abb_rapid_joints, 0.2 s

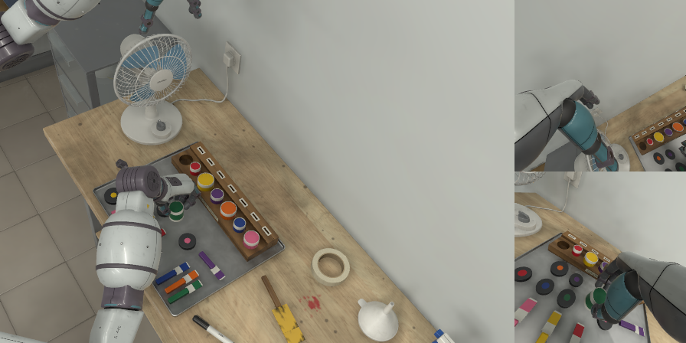R joints 51 33 -50 105 25 -84 51, 707 -105 105, -1 0 -100, 100 -2 -1, 35, tips 21 30 153, 33 85 155, 9 86 154. L joints 91 15 -35 79 37 -110 32, 816 91 581, 0 0 -100, -100 0 0, 119, tips 21 14 152, 30 -130 154, 6 -130 154. Torso joints 562. Base. Camera 283 -814 1371, 44 43 -79, 79 -60 12
T_ROB_R: MoveAbsJ [50.8,32.7,-49.8,104.9,24.9,-83.7,50.8], vmax, fine, tool0;
T_ROB_R: g_MoveTo 35.2;
T_ROB_R: Set_thumb [21.0,29.7,153.3];
T_ROB_R: Set_index [33.3,85.1,154.6];
T_ROB_R: Set_middle [9.1,85.5,154.5];
T_ROB_L: MoveAbsJ [90.8,15.3,-35.1,78.8,36.8,-109.8,31.6], vmax, fine, tool0;
T_ROB_L: g_MoveTo 119.0;
T_ROB_L: Set_thumb [21.4,13.5,151.9];
T_ROB_L: Set_index [29.9,-129.6,153.6];
T_ROB_L: Set_middle [5.8,-130.1,154.5];
Set_torso [561.9];
Set_base [0.0,0.0,0.0];

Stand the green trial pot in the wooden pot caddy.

T_ROB_R: MoveAbsJ [55.1,28.3,-50.3,101.2,25.4,-86.3,50.2], vmax, fine, tool0;
T_ROB_R: g_MoveTo 20.0;
T_ROB_R: Set_thumb [22.0,42.7,150.3];
T_ROB_R: Set_index [33.3,78.2,152.6];
T_ROB_R: Set_middle [9.1,79.5,152.4];
T_ROB_L: MoveAbsJ [90.9,15.3,-35.0,78.8,36.8,-109.8,31.6], vmax, fine, tool0;
